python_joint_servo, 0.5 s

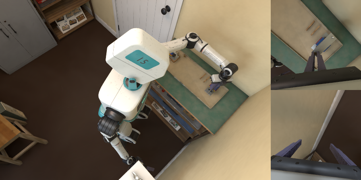R joints -10 0 24 52 -107 27 8, 344 -300 412, 62 14 -77, -78 11 -61, 128. L joints 87 53 -86 78 -92 91 145, 532 370 891, 0 0 -100, 87 50 0, 11. Torso joints 328. Base. Camera 257 -356 2038, -18 37 -91, 90 44 0
right.servo_j([-0.168, -0.005, 0.418, 0.904, -1.865, 0.466, 0.131])
right.gripper.move(0.128)
left.servo_j([1.521, 0.930, -1.502, 1.362, -1.604, 1.592, 2.526])
left.gripper.move(0.011)
torso.move(0.328)
base.move(0.000, 0.000, 0.000)

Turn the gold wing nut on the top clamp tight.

right.servo_j([-0.167, -0.004, 0.418, 0.902, -1.863, 0.466, 0.128])
left.servo_j([1.516, 0.926, -1.495, 1.361, -1.610, 1.596, 1.342])
left.gripper.move(0.000)
